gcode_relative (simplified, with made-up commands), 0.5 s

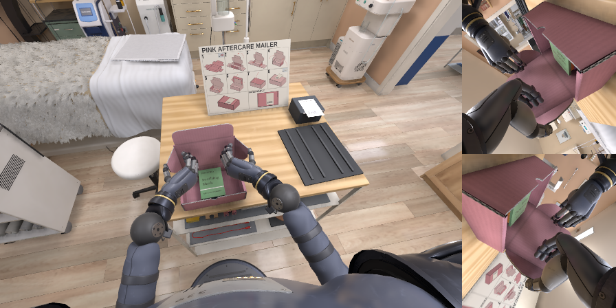R 482 -79 1027, 99 -6 -16, 6 100 -2, 47, tips 15 3 124, 21 65 125, 4 66 125, -13 66 122, -28 64 109. L 466 104 1027, 96 23 -17, -22 97 3, 47, tips 15 -3 124, 21 -66 126, 4 -65 125, -13 -66 121, -28 -64 109. Base. Head -8 54. Camera 123 -11 1522, 58 -8 -81, -14 -99 0

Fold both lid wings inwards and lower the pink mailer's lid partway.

T1 G91 G1 X-5.9 Y11.7 Z0.7 A0.0 B0.2 C1.0 S35.2
T1 M100 (index) 0.0 -7.9 0.1
T1 M100 (middle) 0.0 -7.6 0.1
T1 M100 (ring) 0.0 -8.0 0.1
T1 M100 (little) 0.0 -8.1 0.1
T2 G91 G1 X-3.3 Y-11.6 Z0.7 A-0.3 B0.0 C-1.2 S32.9
T2 M100 (index) 0.0 10.6 0.2
T2 M100 (middle) 0.0 8.0 0.1
T2 M100 (ring) 0.0 6.4 0.0
T2 M100 (little) 0.4 8.1 0.0
